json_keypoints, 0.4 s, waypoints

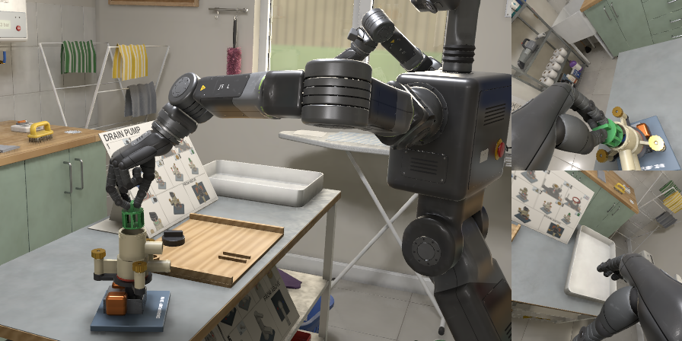R 392 -190 370, 0 0 -100, 100 0 0, 96, tips 15 -12 123, 21 106 124, 4 106 125, -13 107 122, -28 104 102. L 354 594 227, 4 0 -100, -61 -80 -2, 2, tips 15 -38 124, 24 -53 126, 5 -57 125, -10 -43 56, -22 -42 51. Base. Camera -451 1282 539, 59 -77 -23, -79 -61 4
{"right": {"points": [391.8, -189.5, 489.9, 333.6, -189.6, 370.0, 449.6, -189.7, 369.9], "thumb": [14.9, -12.0, 123.1], "index": [21.1, 105.6, 124.2], "middle": [3.9, 106.3, 125.3], "ring": [-12.5, 106.7, 121.6], "little": [-28.1, 104.4, 102.2]}, "left": {"points": [349.7, 593.8, 346.4, 347.8, 585.3, 226.2, 361.0, 602.7, 226.8], "thumb": [14.9, -37.9, 124.3], "index": [24.3, -52.8, 126.3], "middle": [5.4, -56.6, 124.8], "ring": [-9.9, -43.0, 56.0], "little": [-22.0, -41.6, 50.7]}, "base": [0.0, 0.0, 0.000]}

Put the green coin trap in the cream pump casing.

{"right": {"points": [392.2, -189.8, 489.8, 334.0, -189.8, 369.9, 450.0, -189.8, 369.7]}, "left": {"points": [349.4, 594.0, 336.8, 348.1, 586.0, 216.7, 360.2, 602.0, 217.2], "thumb": [17.3, -48.3, 121.1], "index": [21.7, -45.7, 123.1], "middle": [5.6, -52.6, 123.0], "ring": [-10.1, -42.9, 55.9], "little": [-21.5, -41.7, 51.0]}, "base": [-0.1, 0.3, 0.000]}
